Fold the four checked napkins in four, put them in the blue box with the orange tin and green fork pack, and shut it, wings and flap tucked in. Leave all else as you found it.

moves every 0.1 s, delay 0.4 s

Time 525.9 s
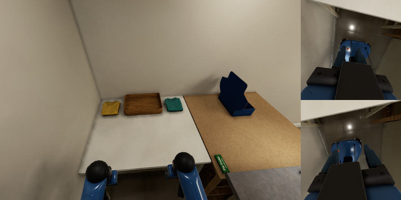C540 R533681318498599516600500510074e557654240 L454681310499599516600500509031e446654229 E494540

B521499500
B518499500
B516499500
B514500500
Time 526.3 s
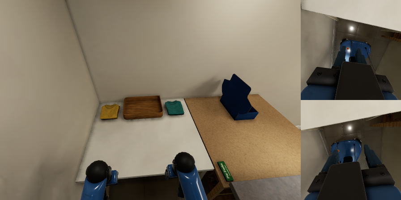C540 R533681318498599516600500510074e557654240 L454681310499599516600500509031e446654229 E494540

B511500500
B508500500
B505499500
B503500500
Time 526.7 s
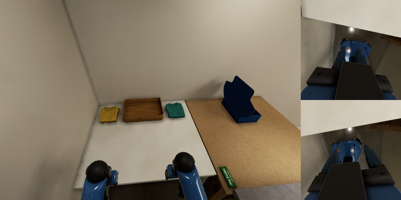C540 R533681318498599516600500510074e557654239 L454681310499599516600500509031e446654229 E494540

hold
hold
hold
hold
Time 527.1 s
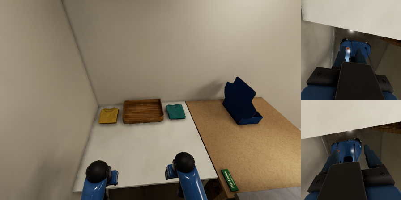C540 R533681318498599516600500510074e557654239 L454681310499599516600500509031e446654228 E494540

hold
E498501
E481508
E453521
